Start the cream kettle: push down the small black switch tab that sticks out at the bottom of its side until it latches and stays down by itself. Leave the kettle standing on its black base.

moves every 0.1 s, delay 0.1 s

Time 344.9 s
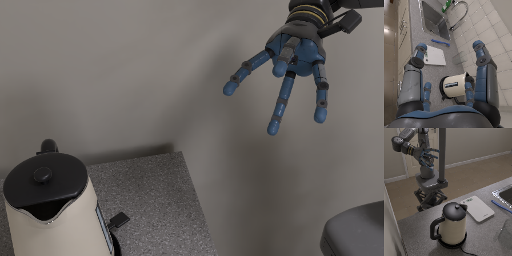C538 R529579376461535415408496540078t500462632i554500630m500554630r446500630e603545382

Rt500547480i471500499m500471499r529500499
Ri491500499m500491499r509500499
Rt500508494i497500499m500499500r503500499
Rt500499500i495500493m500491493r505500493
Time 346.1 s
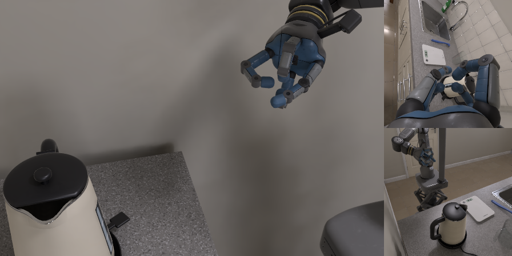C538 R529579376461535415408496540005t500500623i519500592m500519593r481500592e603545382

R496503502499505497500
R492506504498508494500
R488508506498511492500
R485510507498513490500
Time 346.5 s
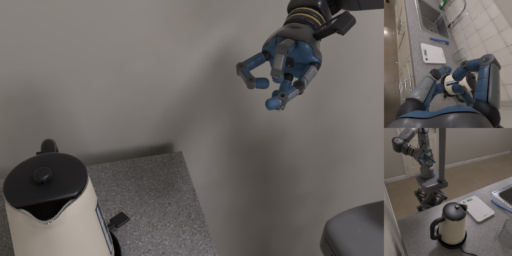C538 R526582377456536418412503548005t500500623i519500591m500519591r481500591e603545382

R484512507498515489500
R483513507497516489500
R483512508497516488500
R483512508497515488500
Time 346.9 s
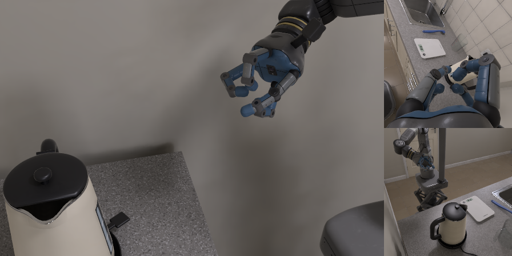C538 R518588381445541427427518565005t500500623i519500591m500519591r481500591e602546383

R483513507498515489500
R483513507498516489500
R484513507498516489500
R484513507497516488500
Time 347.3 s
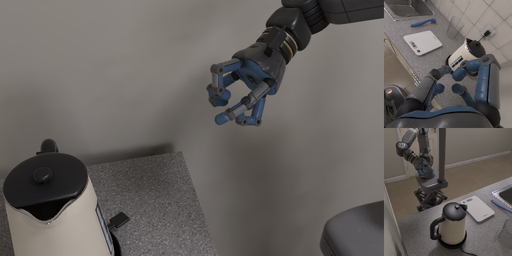C538 R510594384438549439447532579005t500500623i519500591m500519591r481500591e600546383

R483513507497516488500
R483513506498516489500
R483514506498516489500
R484514506497515489500
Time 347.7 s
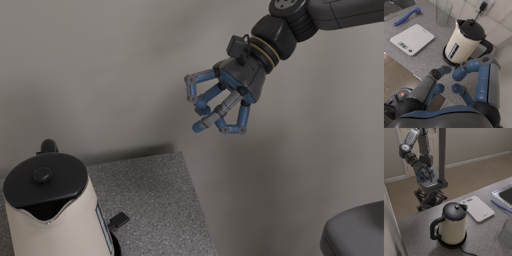C538 R502601387435558452474542587005t500500623i519500591m500519591r481500591e596547384

R484514506497515489500
R483515506497516488500
R484515505498516488500
R484515504498516489500
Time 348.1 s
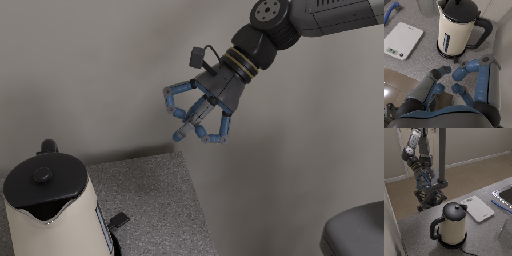C538 R494608391436568464502548588005t500500623i519500591m500519591r481500591e590548385

R484515504497516489500
R484516504497516488500
R485517504497515488500
R485517503497515489500
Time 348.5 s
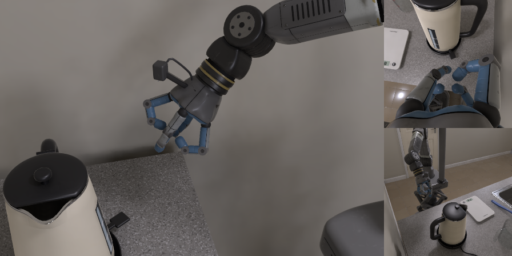C538 R487615393442578476530548582005t500500623i519500591m500519591r481500591e581552386

R486518503497516489500
R486518502498516489500
R487519502498516488500
R489518500497515489500
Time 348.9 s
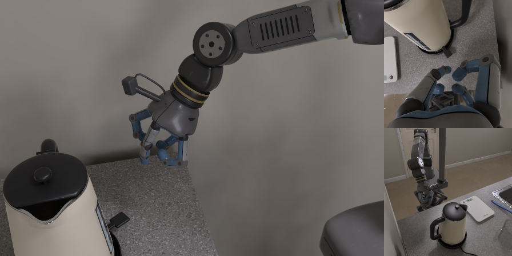C538 R480624394452586485556543571005t500500623i519500591m500519591r481500591e571557387

R490517500497514490500
R492515499498511492500
R495511499499509494500
R498506499499506496500
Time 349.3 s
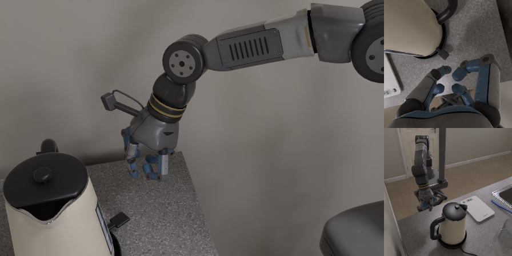C538 R476632395462592490574537557005t500500623i519500591m500519591r481500591e563564387

hold
hold
hold
hold
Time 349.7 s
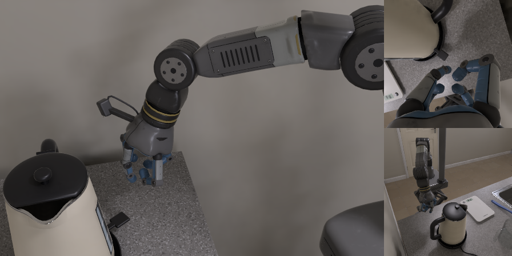C538 R476633395464593491577535554005t500500623i519500591m500519591r481500591e562565387

hold
R502498499
hold
R501498499
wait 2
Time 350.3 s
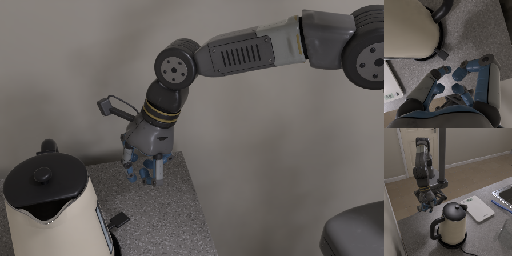C538 R476633394464593491577535554005t500500623i519500591m500519591r481500591e562564387

R498504496
R494511492
R490518489
R488523487
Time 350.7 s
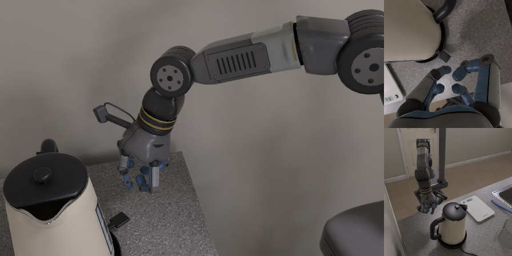C538 R473637392464593491577535554005t500500623i519500591m500519591r481500591e559567386

R490524489
R493521493
R497517495
R499513497
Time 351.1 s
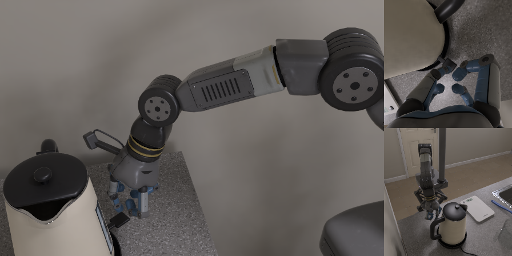C538 R469647388464593491577535554005t500500623i519500591m500519591r481500591e555572385

R501511499
R501508500
R501506500
R501506500
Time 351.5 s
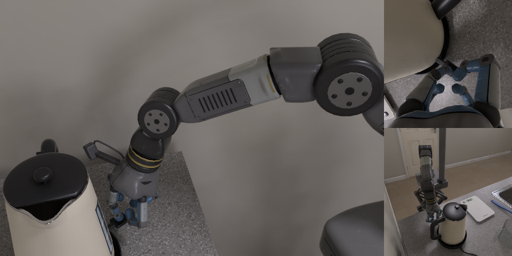C538 R469651388464593491576535554005t500500623i519500591m500519591r481500591e554574385

R502505500
R502503500
hold
hold
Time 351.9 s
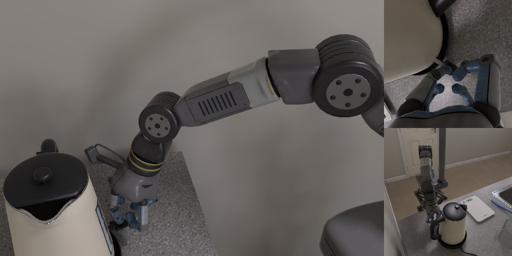C538 R469653388464593491576535554005t500500623i519500591m500519591r481500591e553574385

R502494500
R504485501
R509475503
R516468505
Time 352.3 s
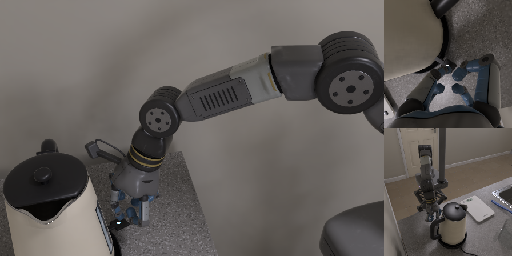C538 R470647389464593491576535554005t500500623i519500591m500519591r481500591e556571385

R522465508
R527465510
R526470510
R524475509
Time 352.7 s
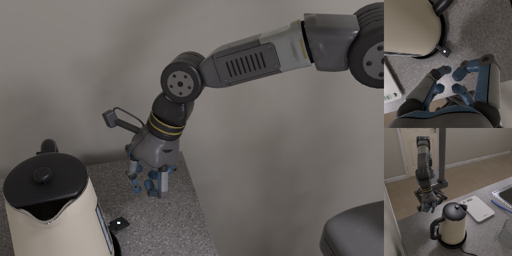C538 R480633393464593491576535554005t500500623i519500591m500519591r481500591e566561385

R518482507
R512488504
R507494502
hold
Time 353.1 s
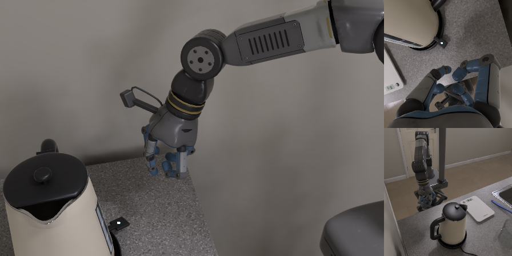C538 R486628395464593491576535554005t500500623i519500591m500519591r481500591e571557386

hold
hold
Rt500496502i501500504m500501504r499500504
Rt500478507i509500518m500508518r491500518
Rt500458508i529500532m500528532r471500532
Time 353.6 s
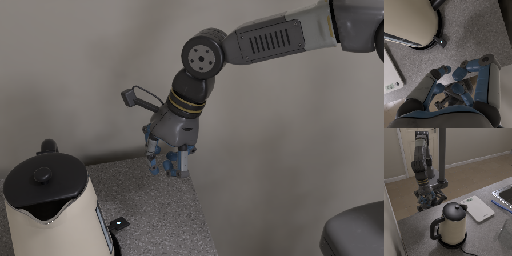C538 R486628395464593491576535554012t500495625i520500596m500521596r480500596e571557386

Rt500443502i543500529m500543529r457500529
Rt500450495i546500515m500545515r454500515
Rt500469494
Rt500482494m500515498
